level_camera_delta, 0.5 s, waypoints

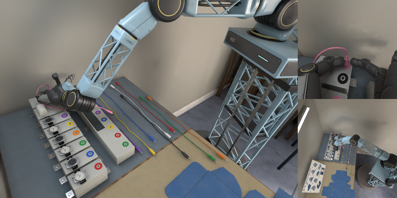R -426 523 686, -75 30 59, 63 2 78, 13, tips 0 -19 158, 30 122 159, 0 17 160, -30 121 160. Base. Camera 612, 6 61 79, 100 -9 0

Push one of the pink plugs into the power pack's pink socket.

R492488505500500500499t500500500i500503497m500500500r500504496 B500500500
